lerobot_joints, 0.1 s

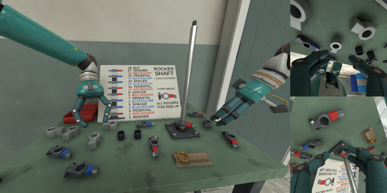R joints -48 123 44 110 -47 25 51, 465 -293 86, 26 48 -84, -73 67 15, 43, tips 0 -30 146, 12 30 147, -12 29 146. L joints 114 47 -107 68 -43 81 -36, 504 134 74, -50 -20 -84, 40 -92 -1, 47, tips 0 32 146, 12 -31 146, -12 -32 146. Torso joints 382. Base. Head -6 17. Camera 188 -9 252, 95 -10 -29, -10 -99 0
{"right_j1.pos": -47.8, "right_j2.pos": 123.1, "right_j3.pos": 44.1, "right_j4.pos": 110.1, "right_j5.pos": -46.7, "right_j6.pos": 24.7, "right_j7.pos": 51.3, "right_grip.pos": 34, "right_thumb_x.pos": 0.0, "right_thumb_y.pos": -30.5, "right_thumb_z.pos": 145.5, "right_index_x.pos": 11.5, "right_index_y.pos": 29.6, "right_index_z.pos": 146.8, "right_middle_x.pos": -11.5, "right_middle_y.pos": 29.4, "right_middle_z.pos": 146.4, "left_j1.pos": 114.3, "left_j2.pos": 47.4, "left_j3.pos": -106.7, "left_j4.pos": 67.6, "left_j5.pos": -43.0, "left_j6.pos": 81.3, "left_j7.pos": -35.9, "left_grip.pos": 37, "left_thumb_x.pos": 0.0, "left_thumb_y.pos": 32.5, "left_thumb_z.pos": 145.6, "left_index_x.pos": 11.5, "left_index_y.pos": -31.1, "left_index_z.pos": 146.3, "left_middle_x.pos": -11.5, "left_middle_y.pos": -31.6, "left_middle_z.pos": 146.5, "t1.pos": 382.4, "forward.pos": 0.0, "left.pos": 0.0, "turn_left.pos": 0.0, "pan.pos": -5.8, "tilt.pos": 16.7}

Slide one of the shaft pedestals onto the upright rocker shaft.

{"right_j1.pos": -47.8, "right_j2.pos": 123.1, "right_j3.pos": 44.1, "right_j4.pos": 110.1, "right_j5.pos": -46.7, "right_j6.pos": 24.7, "right_j7.pos": 51.3, "right_grip.pos": 34, "right_thumb_x.pos": 0.0, "right_thumb_y.pos": -30.4, "right_thumb_z.pos": 145.7, "right_index_x.pos": 11.5, "right_index_y.pos": 29.2, "right_index_z.pos": 146.7, "right_middle_x.pos": -11.5, "right_middle_y.pos": 28.9, "right_middle_z.pos": 146.9, "left_j1.pos": 113.6, "left_j2.pos": 47.4, "left_j3.pos": -106.9, "left_j4.pos": 67.0, "left_j5.pos": -44.8, "left_j6.pos": 82.3, "left_j7.pos": -40.0, "left_grip.pos": 37, "left_thumb_x.pos": 0.0, "left_thumb_y.pos": 32.7, "left_thumb_z.pos": 145.1, "left_index_x.pos": 11.5, "left_index_y.pos": -31.2, "left_index_z.pos": 146.3, "left_middle_x.pos": -11.5, "left_middle_y.pos": -31.7, "left_middle_z.pos": 146.4, "t1.pos": 382.4, "forward.pos": 0.0, "left.pos": 0.0, "turn_left.pos": 0.0, "pan.pos": -5.7, "tilt.pos": 16.7}
